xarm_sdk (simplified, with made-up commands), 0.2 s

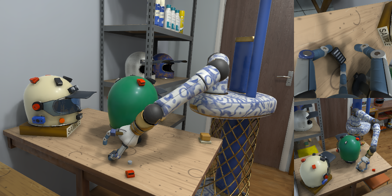R 692 107 27, 47 -49 -74, -37 -86 34, 65, tips 0 -40 146, 36 21 147, -35 21 147. Base. Camera 928 875 429, -44 -87 -21, -90 44 5
arm.set_servo_cartesian([691.8, 106.8, 27.4, 155.3, -35.9, -8.3])
arm.set_gripper_position(391)
arm.move_thumb(0.0, -39.5, 146.3)
arm.move_index(36.0, 20.6, 146.9)
arm.move_middle(-35.2, 21.3, 146.9)
base.move(0.0, 0.0, 0.0)

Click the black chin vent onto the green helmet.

arm.set_servo_cartesian([692.5, 106.1, 28.1, 154.8, -35.6, -8.0])
arm.set_gripper_position(288)
arm.move_thumb(0.0, -30.5, 147.3)
arm.move_index(26.0, 14.6, 146.9)
arm.move_middle(-26.2, 15.3, 146.9)
base.move(0.2, -0.1, 0.0)
